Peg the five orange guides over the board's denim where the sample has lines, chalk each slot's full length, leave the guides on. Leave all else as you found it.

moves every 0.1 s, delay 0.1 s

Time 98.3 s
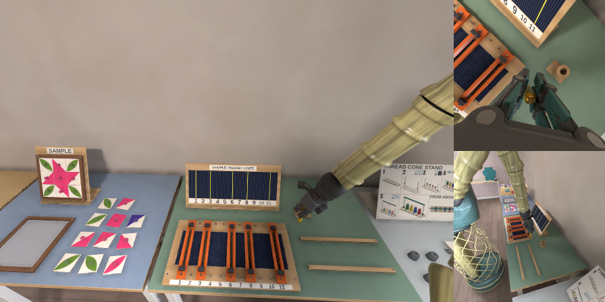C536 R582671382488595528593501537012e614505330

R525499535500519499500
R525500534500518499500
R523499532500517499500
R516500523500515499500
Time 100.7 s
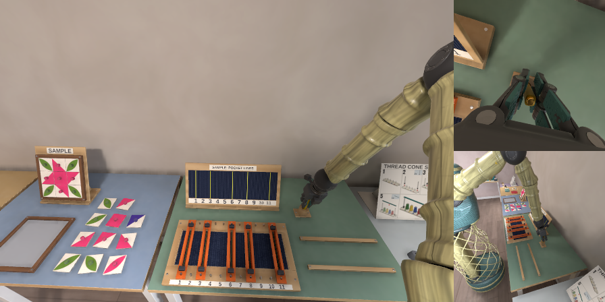C536 R597689405500595531600501497012e612523345

hold
R499500500
R499499500
R500490496500500499500
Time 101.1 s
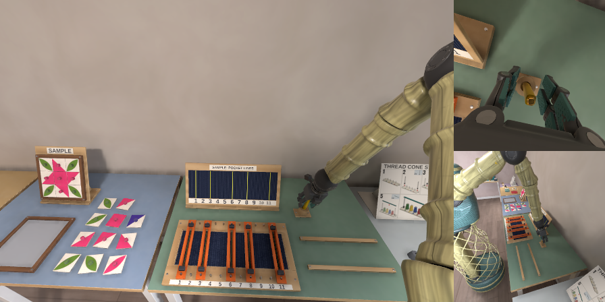C536 R597690405500595531600501497045e612523345

R501479491
R500466486500500499500
R498458481
R497456476
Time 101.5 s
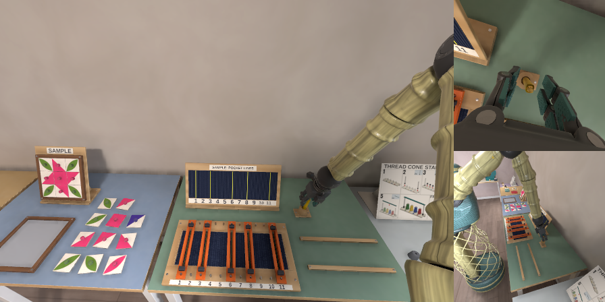C536 R598679400501595531600500497045e608510338

R497458472
R498463471
R499468472
R498475477
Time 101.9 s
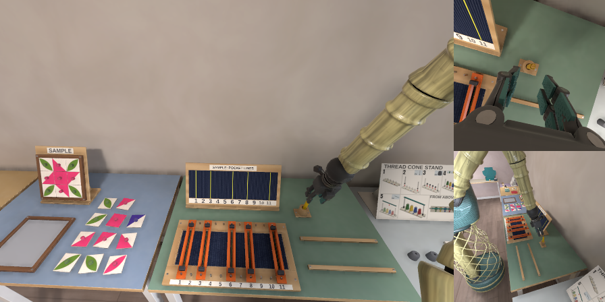C536 R597661389501595531600500496045e605493325

R498482483
R499491490
hold
R500500500
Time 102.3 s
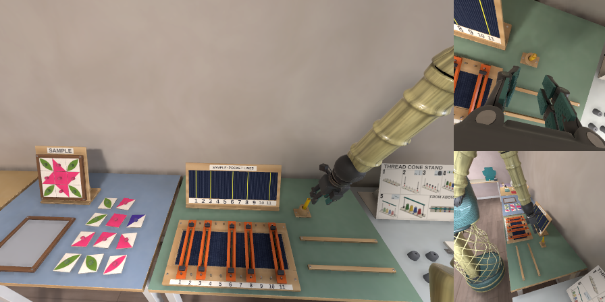C536 R597655382501595531600500496045e603488320

hold
hold
hold
R499499500
